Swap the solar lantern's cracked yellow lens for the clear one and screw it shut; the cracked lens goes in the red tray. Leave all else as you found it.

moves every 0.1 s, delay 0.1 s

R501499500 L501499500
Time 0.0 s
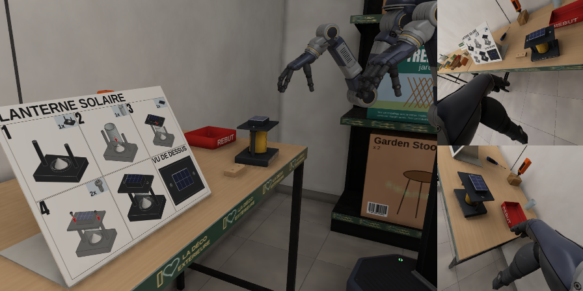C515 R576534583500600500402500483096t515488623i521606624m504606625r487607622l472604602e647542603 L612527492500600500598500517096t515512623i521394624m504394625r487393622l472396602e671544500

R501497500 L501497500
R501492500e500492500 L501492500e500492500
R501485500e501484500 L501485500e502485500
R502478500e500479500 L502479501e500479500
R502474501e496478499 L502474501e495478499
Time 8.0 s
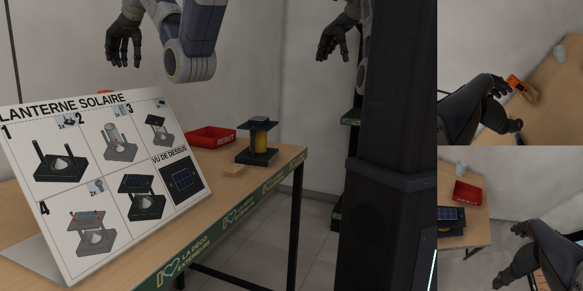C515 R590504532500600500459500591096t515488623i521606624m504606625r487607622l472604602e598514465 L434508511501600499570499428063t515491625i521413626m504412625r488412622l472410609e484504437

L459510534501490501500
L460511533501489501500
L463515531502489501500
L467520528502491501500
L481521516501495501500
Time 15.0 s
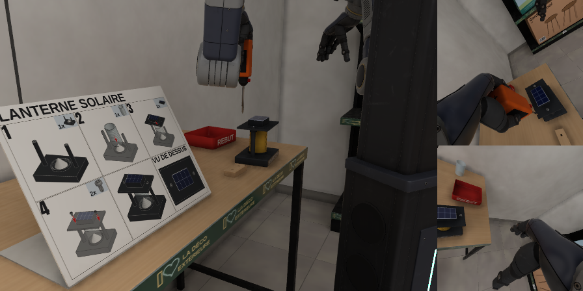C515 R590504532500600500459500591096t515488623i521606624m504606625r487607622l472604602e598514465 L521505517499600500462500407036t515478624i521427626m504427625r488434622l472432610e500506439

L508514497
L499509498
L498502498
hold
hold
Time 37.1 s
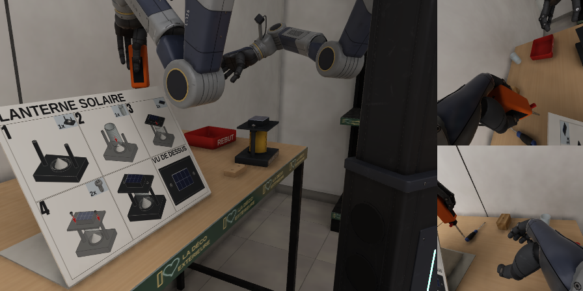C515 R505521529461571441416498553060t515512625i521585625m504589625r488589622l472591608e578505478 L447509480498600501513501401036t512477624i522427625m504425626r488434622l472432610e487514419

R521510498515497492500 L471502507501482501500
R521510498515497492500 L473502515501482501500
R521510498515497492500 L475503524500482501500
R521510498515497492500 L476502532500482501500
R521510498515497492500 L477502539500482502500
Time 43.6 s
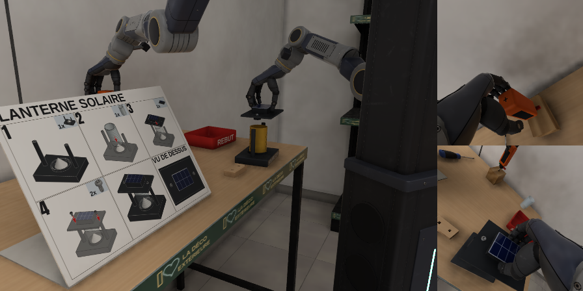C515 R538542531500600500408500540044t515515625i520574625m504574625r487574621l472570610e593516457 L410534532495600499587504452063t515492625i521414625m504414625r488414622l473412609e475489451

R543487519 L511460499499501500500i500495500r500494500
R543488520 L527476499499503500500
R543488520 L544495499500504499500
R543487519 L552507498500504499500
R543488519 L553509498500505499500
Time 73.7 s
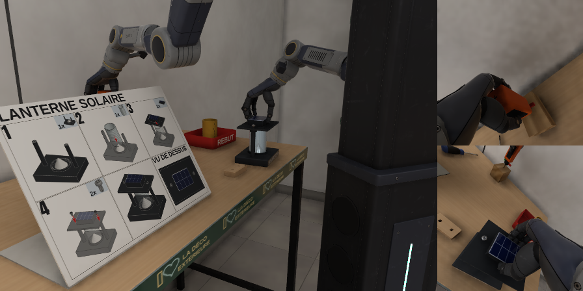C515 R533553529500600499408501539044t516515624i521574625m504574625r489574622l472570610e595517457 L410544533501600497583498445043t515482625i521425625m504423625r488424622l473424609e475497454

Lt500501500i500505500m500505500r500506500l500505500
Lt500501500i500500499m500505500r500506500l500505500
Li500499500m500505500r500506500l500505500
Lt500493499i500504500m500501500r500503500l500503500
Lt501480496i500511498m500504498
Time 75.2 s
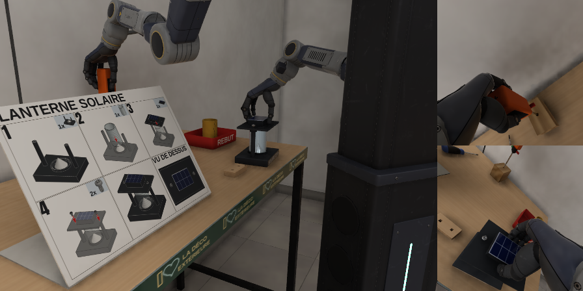C515 R533553529500600499408501539053t516510625i521579625m504579625r489579622l472575610e595517457 L411524534500600498582498443036t515479624i522429625m504428625r488435622l472433609e475495457

R502486499t499497500 L545479494500515500500
R506476501r499502500l500503499 L554487492500518500500
R513471503 L556490492500519500500
R525479508t500501500 L555492492500519499500
R537491513 L555492492500519499500
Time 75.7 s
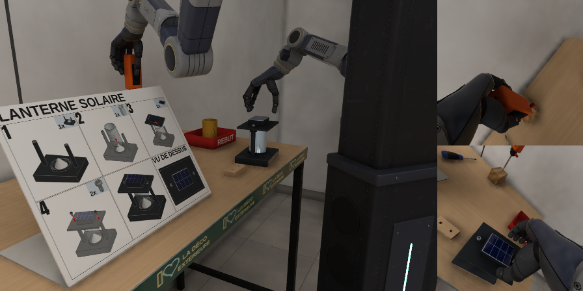C515 R536543530500600499408500539067t515505624i521587625m504587625r488588622l472590609e595516458 L435515530499600498562499421036t515479624i522429625m504428625r488435622l472433609e483502452

R544497516 L555492493500520499500
R544499516 L555492493500520499500
R542500514 L555492492500519499500
R539500513 L555492492500519500500
R529499510 L554492492500519500500
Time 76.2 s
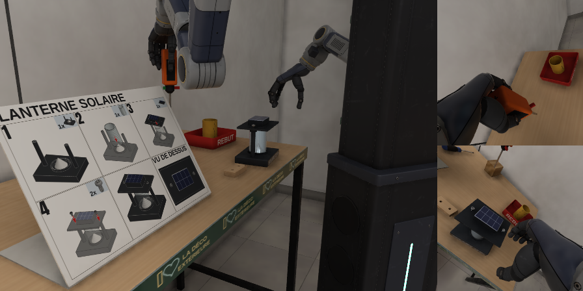C515 R559542538500600499408500539066t515506624i521587625m504587625r487588622l472590609e597516460 L465511526499600499530499405036t515479624i522429625m504428625r488435622l472433609e490508445

R518499506 L554492492500519499500
R508500502 L554492491500519499500
L554492492500519499500
L554492492500519499500
L554492491500519499500
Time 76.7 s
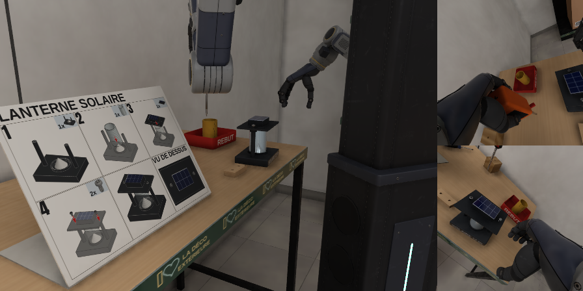C515 R566542541500600499408501538066t515506624i521587625m504587625r487588622l472590609e598516463 L494507521499600500494499400036t515479624i522429625m504428625r488435622l472433609e495510442

L554491492500519499500
L553492492500519499500
L552496492501518500500
L547503492501516500500
R500499498 L529510494500510499500t504468490
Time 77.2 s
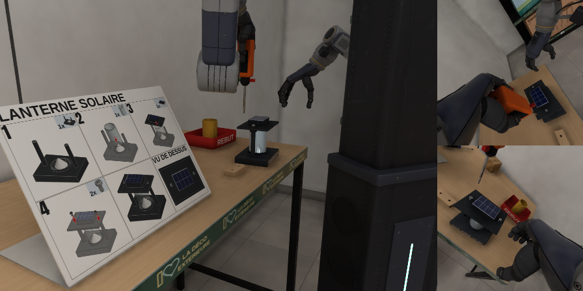C515 R566542541500600499408501539066t515506624i521587625m504587625r487588622l472590609e598516463 L523505517499600500460500408036t515479624i522429625m504428625r488435622l472433609e499510443

L510515497
L499510499
hold
hold
hold
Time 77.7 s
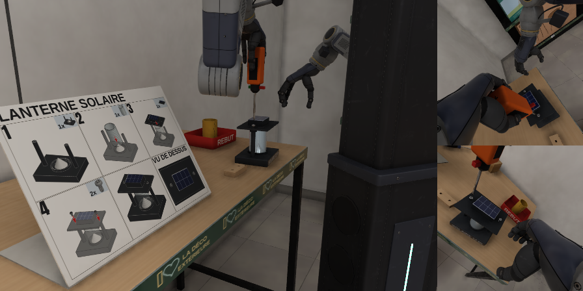C515 R566542541500600499408501539066t515506624i521587625m504587625r487588622l472590609e598516463 L527510516500600500455500411036t515479624i522429625m504428625r488435622l472433609e500511440

hold
hold
L500499498
L499499498
hold
R500499498
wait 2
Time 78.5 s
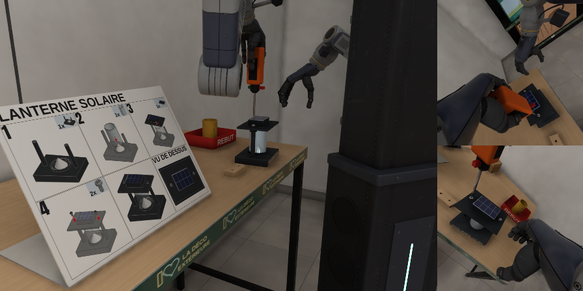C515 R566542541500600499408501539066t515506624i521587625m504587625r487588622l472590609e598516462 L527510516500600500455500411036t515479624i522429625m504428625r488435622l472433609e500511440

L499500498
L499501498
L499503498
L499505498
L500506498
L500505498
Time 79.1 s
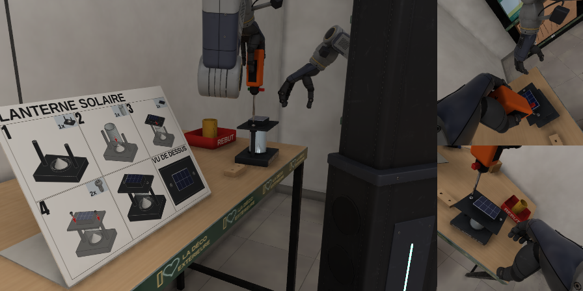C515 R566542541500600499408501539066t515506624i521587625m504587625r487588622l472590609e598516462 L527512516500600500455500411036t515479624i522429625m504428625r488435622l472433609e500512438

L500505499
L500505499
L500506498
L500509498
hold
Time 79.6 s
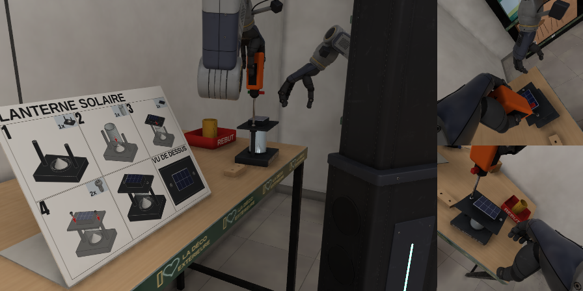C515 R566542540500600499408501539066t515506624i521587625m504587625r487588622l472590609e598516462 L527514516500600501455501411036t515479624i522429625m504428625r488435622l472433609e500513436

hold
hold
hold
hold
hold
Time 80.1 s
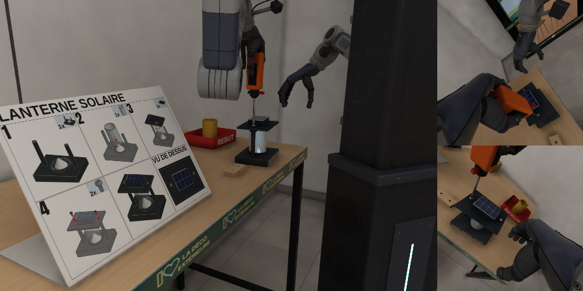C515 R566542540500600499408501539066t515506624i521587625m504587625r487588622l472590609e598516463 L527514516500600501455501410036t515479624i522429625m504428625r488435622l472433609e500513436

hold
hold
L500508498
hold
hold
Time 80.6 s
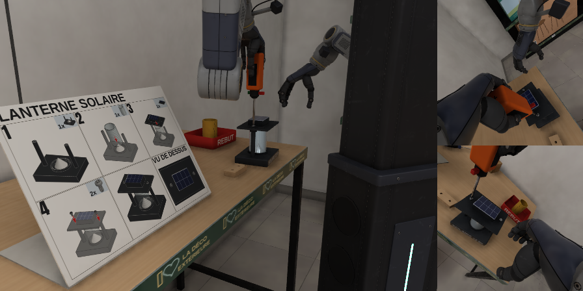C515 R566542540500600499408501539066t515506624i521587625m504587625r487588622l472590609e598516463 L527514516500600501455501410036t515479624i522429625m504428625r488435622l472433609e500513436

hold
hold
hold
hold
hold
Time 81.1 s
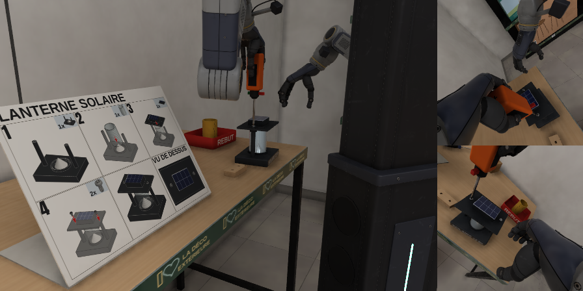C515 R566542540500600499408501539066t515506624i521587625m504587625r487588622l472590609e598516463 L527514516500600501455501410036t515479624i522429625m504428625r488435622l472433609e500513436

L500507498
hold
L500507497
hold
hold
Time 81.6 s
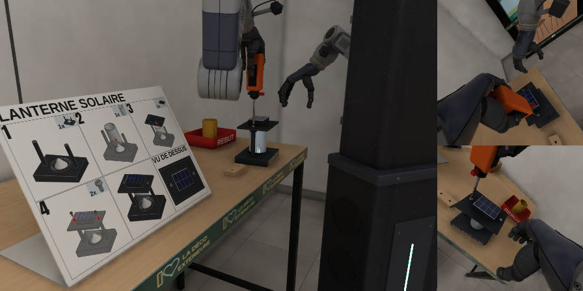C515 R566542540500600499408501539066t515506624i521587625m504587625r487588622l472590609e598516463 L527515516500600501455501410036t515479624i522429625m504428625r488435622l472433609e500513436

L499507498
hold
hold
hold
hold
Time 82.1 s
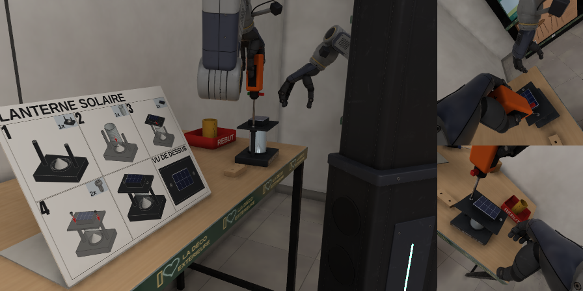C515 R566542540500600499408501539066t515506624i521587625m504587625r487588622l472590609e598516463 L527515516500600501455501411036t515479624i522429625m504428625r488435622l472433609e500513436

L500507498
hold
hold
hold
Lt498468490i499521494m501510497
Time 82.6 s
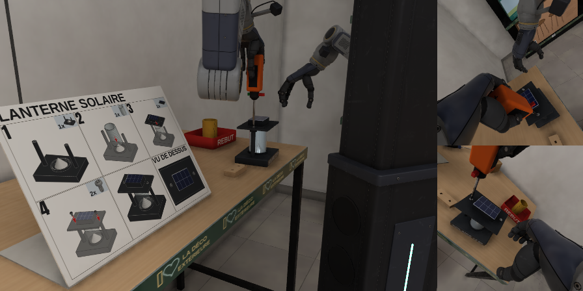C515 R566542540500600499408501539066t515506624i521587625m504587625r487588622l472590609e598516463 L527515516500600501456501410035t519479624i521428625m504429625r488435622l472433609e500513436

hold
L502507497t492469490
Lt488469490m501507498
Lt484469490m501505498
L503507497t481469490
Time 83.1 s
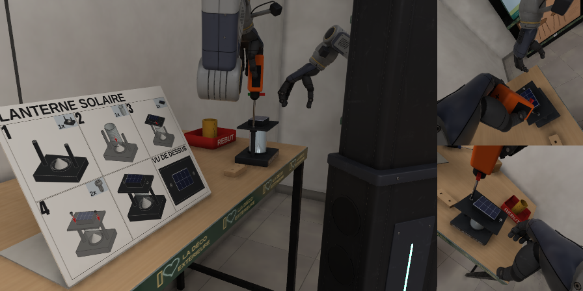C515 R566542540500600499408501539066t515506624i521587625m504587625r487588622l472590609e598516463 L526515516501600501457501409033t529479624i518428625m504434624r488435622l472433609e500513435

hold
Lt479469489
hold
L502506498499500501500
L502505498499495500500
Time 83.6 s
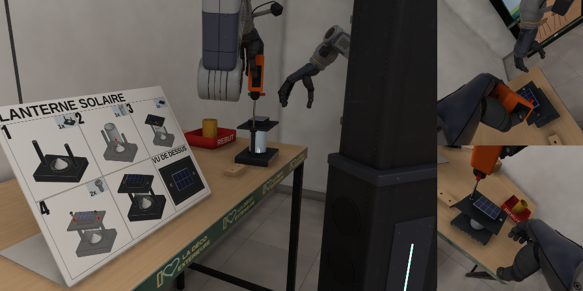C515 R566542540500600499408501539066t515506624i521587625m504587625r487588622l472590609e598516463 L526515516501600501459501409033t527478624i518428625m504433624r488435622l472433609e500513435

L501504498499490500500t479469489i503523494
L501502498500486500500
L501501498500485501500
L501500498500484501500
L500498499500484500500t486469489i500522494m501509497
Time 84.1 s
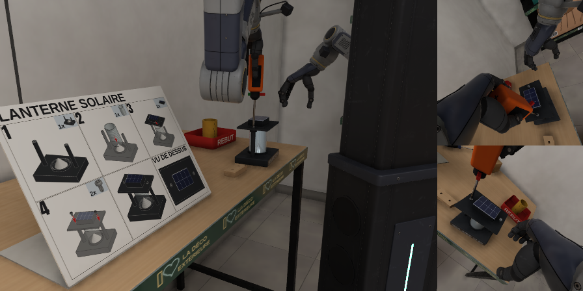C515 R566542540500600499408501539066t515506624i521587625m504587625r487588622l472590609e598516463 L527515516500600501484501401036t518479624i521428625m504430625r488435622l472433609e502514434

L499498499500484500500
L499497499500486500500
L500496498500487500500t494470490i500520494m500512496r500502499
L500496497500488500500t497470491m500513496
L500496497500490500500t500470491
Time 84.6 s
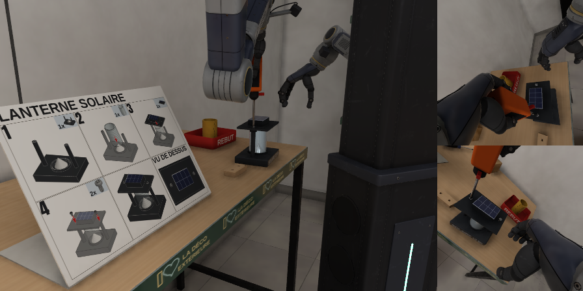C515 R566542541500600499408501539066t515506624i521587625m504587625r487588622l472590609e598516462 L527515516500600501514501401036t507479623i522429625m505427625r488435622l472433609e504513435

L500496498500492500500t503470491i499518495
L500495498500495500500t506469491r499500500
Lt508469491
hold
L499500499t510469491r501500500
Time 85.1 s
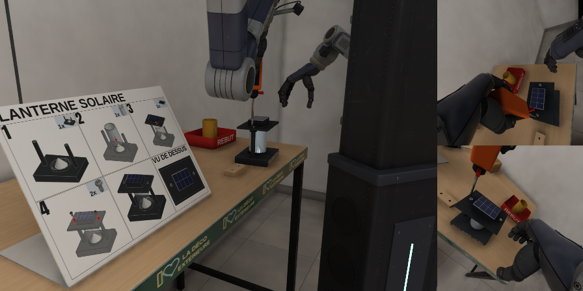C515 R566542540500600499408501539066t515506624i521587625m504587625r487588622l472590609e598516462 L527514515500600501525501403035t505479623i522431625m506427625r487435621l472433609e505513436

Lt511469491m499513496
hold
Lt510468491
L500499498
L500500498500499500500
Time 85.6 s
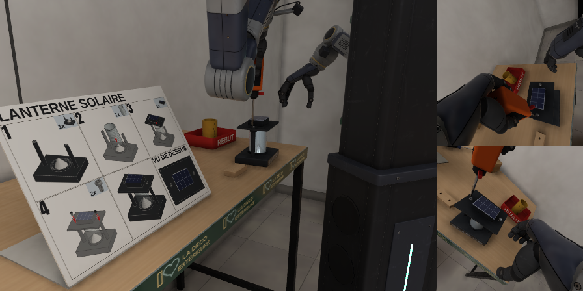C515 R566542541500600499408501539066t515506624i521587625m504587625r487588622l472590609e598516462 L527514516500600500524500403036t511480624i522430625m506428625r488435621l472433609e505513436

hold
Lt507467490
hold
L499499499
L499494498
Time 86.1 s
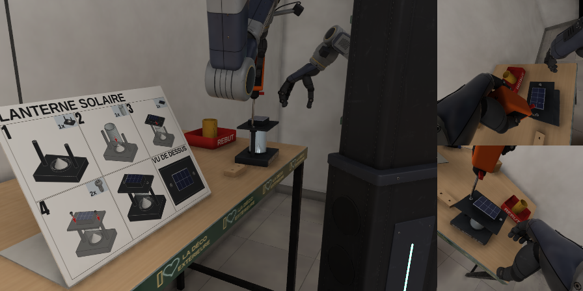C515 R566542540500600499408501539066t515506624i521587625m504587625r487588622l472590609e598516462 L527514516500600500525500403036t513480624i522430625m506429625r488435621l472433609e505513436

L500487498
L501477500
L502472504
L506477515
L512486528t506467490m499511497
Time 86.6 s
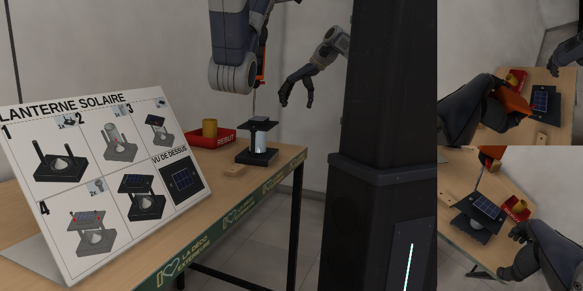C515 R566542541500600499408501539066t515506624i521587625m504587625r487588622l472590609e598516462 L528505517500600501525500403036t514480624i522430625m505429625r488435621l472433609e507510442

L516493538
L517498542
L516504539500500499500
L514510533
L508513519
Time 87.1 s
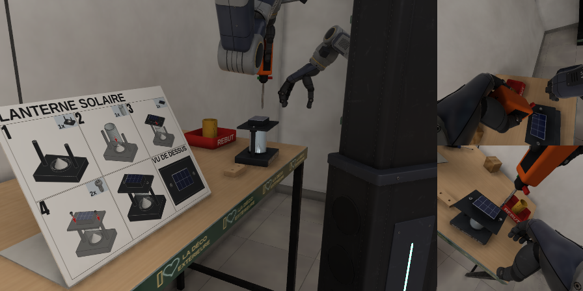C515 R566542541500600499408501539066t515506624i521587625m504587625r487588622l472590609e598516462 L537505538501600499525499403036t517480625i521429626m505430625r488435621l472433609e512500456

L502514505
L499509499
L499502498t502467490i499520494
hold
hold
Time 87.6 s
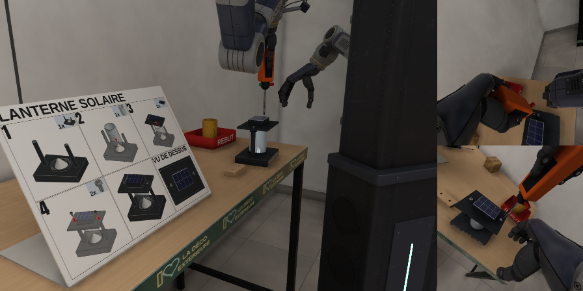C515 R566542540500600499408501539066t515506624i521587625m504587625r487588622l472590609e598516462 L538510542501600500525499403036t517480625i521429626m505430625r488435621l472433609e513499457

L499499499
L499500499
L498503499
L499505498
L499505498t501467489
